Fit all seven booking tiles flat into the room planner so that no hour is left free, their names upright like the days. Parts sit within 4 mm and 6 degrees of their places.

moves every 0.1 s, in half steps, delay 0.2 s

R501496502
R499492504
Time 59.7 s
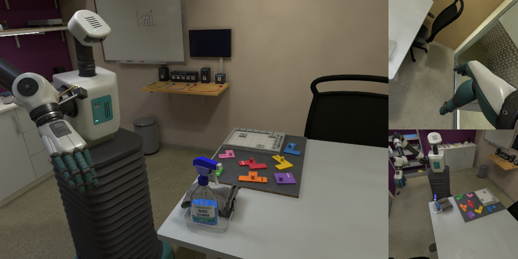C523 R427590393500600500574500433096t515488623i521606624m504606625r487607622l472604602e341510443

R499482504e494492499
R499470504498500500500e494478499
R499458504e498464500
R499454504e503456503
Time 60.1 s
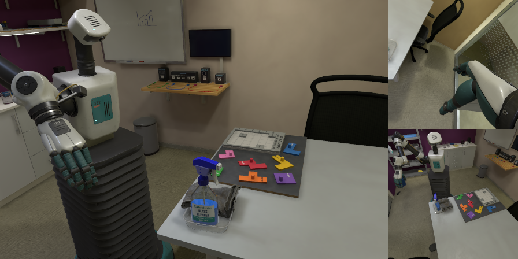C523 R427588393500600500574500433096t515488623i521606624m504606625r487607622l472604602e341509444

R501446502e508446510
R501442502e511444513
R501446502500500500500e508448510
R501456502e502458500
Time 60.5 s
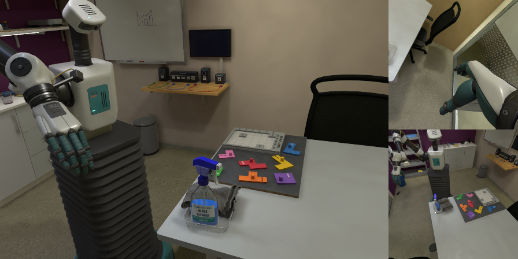C523 R426577393500600499574499433096t515488623i521606624m504606625r487607622l472604602e342498446

R501460502e500460498
R500456502e500458500
R500454502e498458500
R501454504e497460497
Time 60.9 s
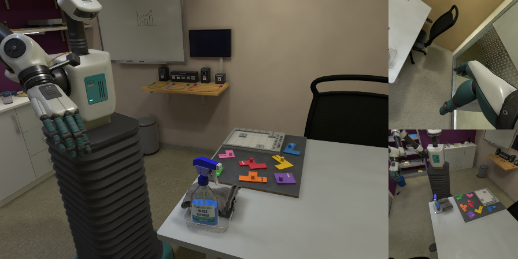C523 R426568393500600500574500433096t515488623i521606624m504606625r487607622l472604602e345487448

R501454504e495460497
R499448504e490458498
R499446504499500498500e488458499
R499448504e488460499
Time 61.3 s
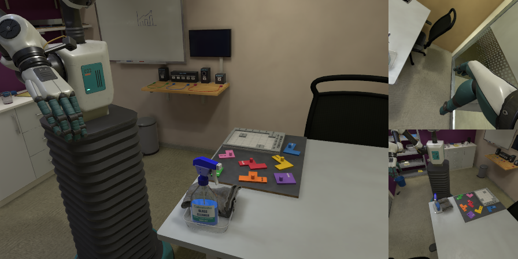C523 R426558393501600499574499433096t515488623i521606624m504606625r487607622l472604602e345477449

R499448506e490460500
R499446506498500500500e489458502
R501448504e490460500
R501450504e490460498
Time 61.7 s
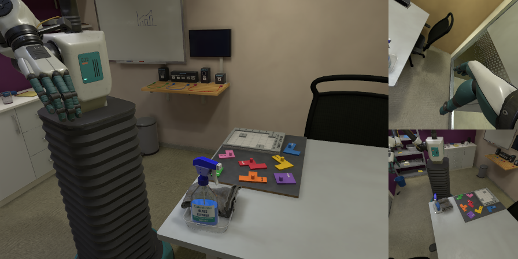C523 R425547393502600499574498433096t515488623i521606624m504606625r487607622l472604602e344467450

R500456502e490464491
R500466502500500500500e485474484
R501480502e489486487
hold
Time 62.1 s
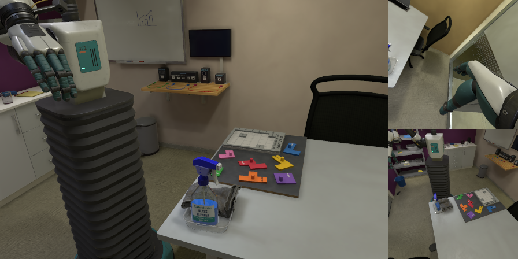C523 R425537394502600498574497433096t515488623i521606624m504606625r487607622l472604602e343457450

hold
hold
hold
hold
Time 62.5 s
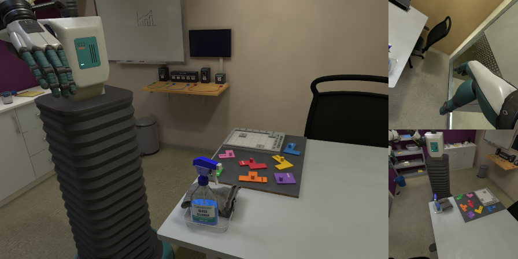C523 R425536394502600498574497433096t515488623i521606624m504606625r487607622l472604602e342455449

hold
B501502504
B504504512
B506507520
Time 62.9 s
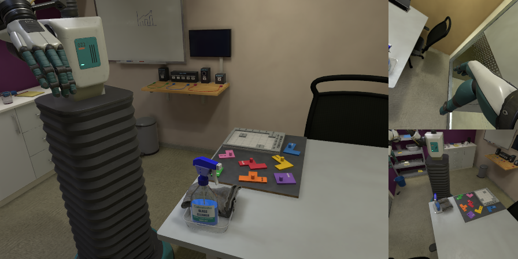C523 R425536394502600498574497433096t515488623i521606624m504606625r487607622l472604602e342455449

B508511527
B510514534
R507496504 B512516541
B514518548
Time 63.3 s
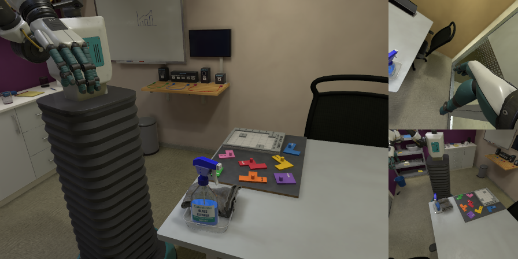C523 R439536398503600498579497438096t515488623i521606624m504606625r487607622l472604602e351455448

B516521554
B517523559
B518526565
B519528570
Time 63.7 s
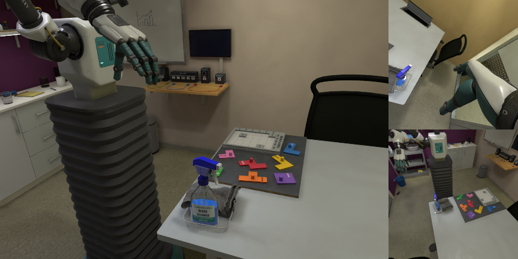C523 R469536409503600499587497451096t515488623i521606624m504606625r487607622l472604602e373454446

B520529572
B521530576
B522531578
B522532581
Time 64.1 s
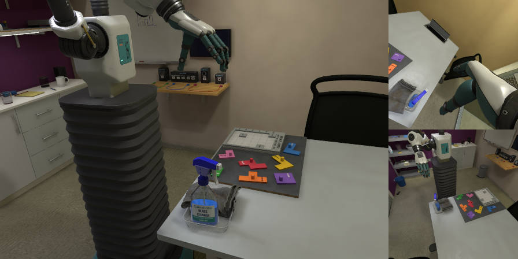C523 R508536434503600499596497471096t515488623i521606624m504606625r487607622l472604602e405454449

B522532582
B523532582
B523532581
B522532580
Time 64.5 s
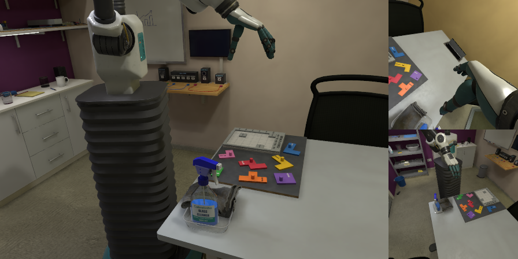C523 R545536471503600500600497495096t515488623i521606624m504606625r487607622l472604602e441454460

B521531578
B521531577
B521529573
B520527569
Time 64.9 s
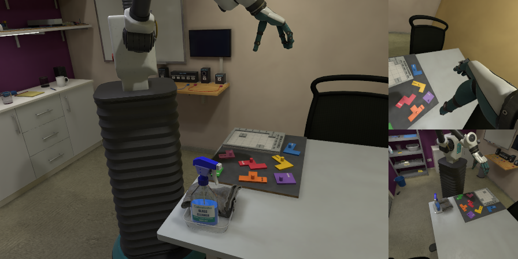C523 R571536516503600500598497520096t515488623i521606624m504606625r487607622l472604602e473454480

B518525564
B516523558
B515521553
B513518547
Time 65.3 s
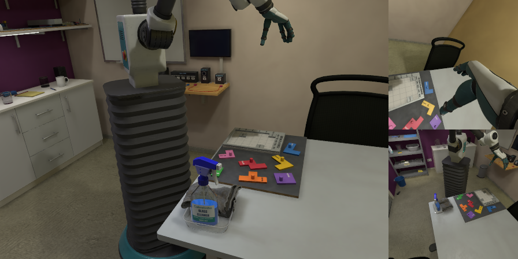C523 R584536558502600501592497540096t515488623i521606624m504606625r487607622l472604602e496455503

B511515540
B510513534
B508510526
B505507518
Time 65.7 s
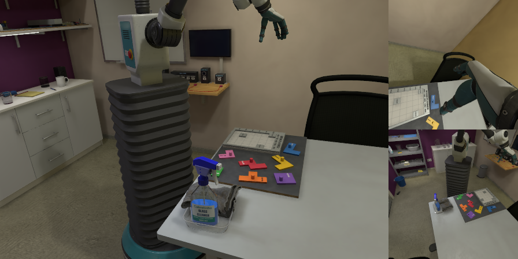C523 R587536587502600501585497552096t515488623i521606624m504606625r487607622l472604602e509455521

B503504511
hold
hold
hold
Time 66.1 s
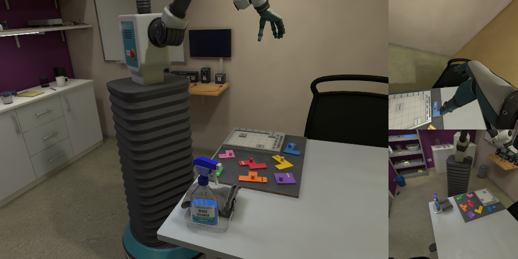C523 R587536597502600501583497556096t515488623i521606624m504606625r487607622l472604602e513455529

hold
hold
hold
hold
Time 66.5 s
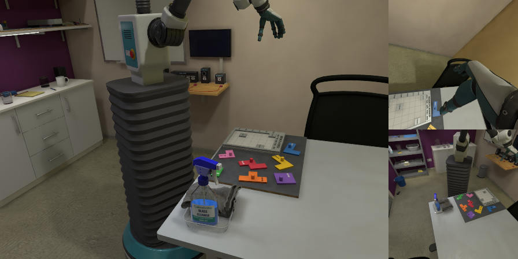C523 R587536596502600502583497556096t515488623i521606624m504606625r487607622l472604602e513455529

Ri501500500r500487501l500497502
Ri502500500m501500500r500460494l502476507
Rm502500500r502439468l506444494
Ri502500500m502500500r503448451l507439465
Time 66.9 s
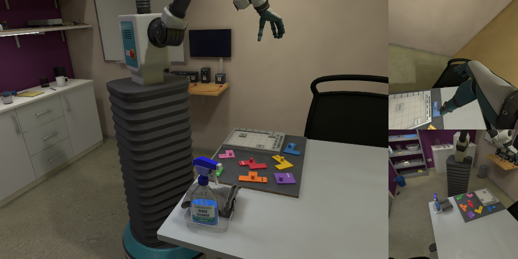C523 R587536597502600501583497556096t515488623i522605624m504606625r487599622l472602603e513455529

Rr502475452l504461454
Rr501495473l502490464
Rl500500488
Rl501500498
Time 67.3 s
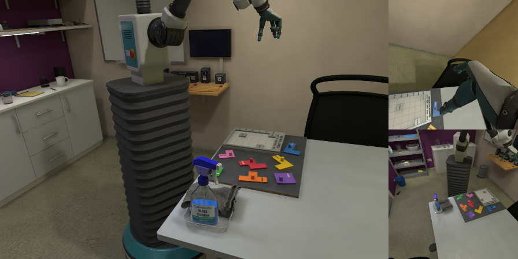C523 R587536597502600502583497556096t515488623i524605624m506606625r490540571l478538569e513455529

Rl501500498
R500498500l500501497
R501498496l500501497
R502500492
R503500488
